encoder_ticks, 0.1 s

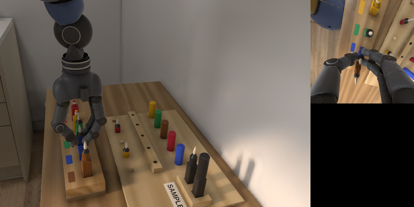R joints 115 30 -111 124 -71 13 156, 612 -80 111, 0 0 -100, 89 45 0, 5, tips 0 -22 179, 15 7 176, -15 4 176. Torso joints 591. Camera 718 -651 517, 11 87 -47, 99 -9 6
3353,2387,783,3459,1238,2192,3820,5,0,-22,179,15,7,176,-15,4,176,591

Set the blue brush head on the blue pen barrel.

3353,2388,783,3460,1238,2191,3818,0,0,-17,177,15,8,176,-15,2,175,591
